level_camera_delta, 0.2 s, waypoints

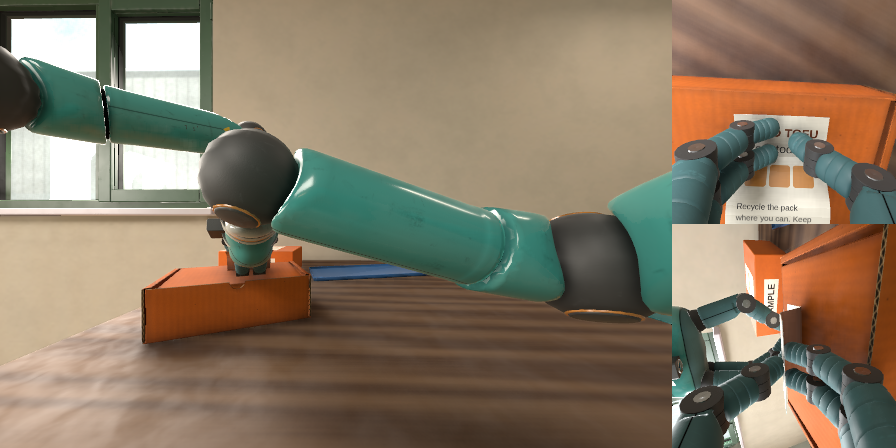R -144 44 378, -34 34 88, 13 94 -31, 0, tips 0 -8 145, 12 7 147, -12 7 147. L -172 69 449, -1 100 3, 93 0 38, 7, tips 0 12 145, 12 -12 147, -12 -12 147. Base. Head 0 0. Camera 159, 0 0 100, 100 0 0

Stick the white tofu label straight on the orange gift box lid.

R500501501500500500503t500496500i500504500m500504500 L500508500499500500505t500503502i500499501m500500500 B500500500
